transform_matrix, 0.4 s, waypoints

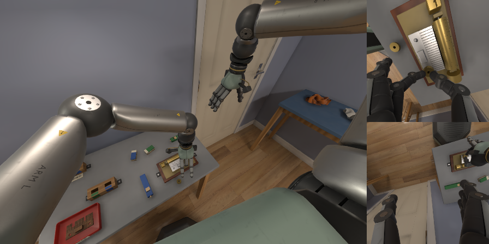R 501 -379 351, 0 0 -100, 0 100 0, 126, tips 0 -75 145, 23 74 147, 0 74 147, -23 74 147. L 429 -149 69, 0 0 -100, 97 -26 0, 7, tips 0 13 143, 23 -79 145, 0 -12 145, -23 -86 142. Base. Camera 130 -30 696, 66 -23 -71, -34 -94 0
right matrix: -1.000 0.000 -0.001 0.501 0.000 1.000 0.001 -0.379 0.001 0.001 -1.000 0.351; gripper: 0.126; thumb: 0.000 -0.075 0.145; index: 0.023 0.074 0.147; middle: 0.000 0.074 0.147; ring: -0.023 0.074 0.147
left matrix: 0.261 0.965 -0.003 0.429 0.965 -0.261 0.000 -0.149 -0.001 -0.003 -1.000 0.069; gripper: 0.007; thumb: 0.000 0.013 0.143; index: 0.023 -0.079 0.145; middle: 0.000 -0.012 0.145; ring: -0.023 -0.086 0.142
base: 0.000 0.000 0.000

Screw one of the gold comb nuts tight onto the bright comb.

right matrix: -1.000 0.001 -0.001 0.502 0.001 1.000 0.000 -0.379 0.001 0.000 -1.000 0.351
left matrix: 0.915 0.403 -0.003 0.430 0.403 -0.915 0.000 -0.147 -0.002 -0.002 -1.000 0.065; gripper: 0.000; thumb: 0.000 0.007 0.140; index: 0.023 -0.078 0.145; middle: 0.000 0.001 0.139; ring: -0.023 -0.088 0.140
